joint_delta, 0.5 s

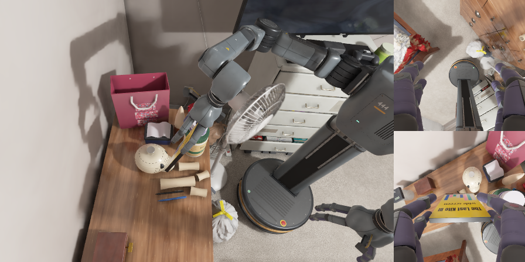R joints 107 68 -90 81 -103 91 -10, 699 -475 1316, 31 -22 -93, -90 -39 -21, 87, tips 22 -59 177, 22 47 176, -22 75 176, -22 -74 176. L joints 94 46 -83 99 -86 100 -36, 554 104 1243, 0 0 -100, 0 -100 0, 151, tips 22 88 176, 22 -88 176, -22 -88 176, -22 88 176. Torso joints 804. Camera 1039 -210 1996, -45 -30 -84, -70 70 12

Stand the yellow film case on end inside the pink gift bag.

R531549536443472537538499t500500500i500500500m500486502r500513503 L500499500500500500500500
